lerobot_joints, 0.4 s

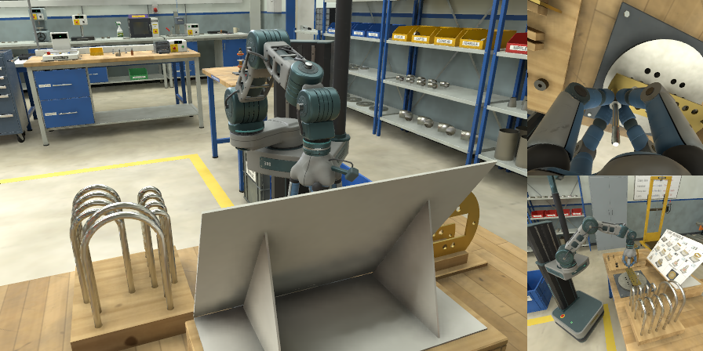R joints 26 -69 39 76 0 65 114, 551 247 107, 0 -1 -100, 33 -95 1, 11, tips 0 -15 157, 15 0 157, 0 15 157, -15 0 157. Torso joints 578. Base. Camera 1393 470 561, -86 -35 -37, -37 93 -2
{"j1.pos": 25.7, "j2.pos": -68.9, "j3.pos": 39.2, "j4.pos": 75.9, "j5.pos": 0.4, "j6.pos": 65.2, "j7.pos": 113.7, "grip.pos": 7, "thumb_x.pos": 0.0, "thumb_y.pos": -14.7, "thumb_z.pos": 156.7, "index_x.pos": 15.1, "index_y.pos": 0.0, "index_z.pos": 156.8, "middle_x.pos": 0.0, "middle_y.pos": 15.0, "middle_z.pos": 156.7, "ring_x.pos": -14.8, "ring_y.pos": 0.0, "ring_z.pos": 157.0, "t1.pos": 577.8, "forward.pos": 0.0, "left.pos": 0.0, "turn_left.pos": 0.0}

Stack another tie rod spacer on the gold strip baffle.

{"j1.pos": 26.7, "j2.pos": -70.0, "j3.pos": 40.0, "j4.pos": 75.6, "j5.pos": 0.3, "j6.pos": 64.5, "j7.pos": 113.9, "grip.pos": 0, "thumb_x.pos": 0.0, "thumb_y.pos": -10.9, "thumb_z.pos": 154.7, "index_x.pos": 9.1, "index_y.pos": -1.0, "index_z.pos": 153.8, "middle_x.pos": 0.0, "middle_y.pos": 8.9, "middle_z.pos": 153.6, "ring_x.pos": -8.9, "ring_y.pos": -1.0, "ring_z.pos": 154.0, "t1.pos": 577.6, "forward.pos": 0.0, "left.pos": 0.0, "turn_left.pos": 0.0}
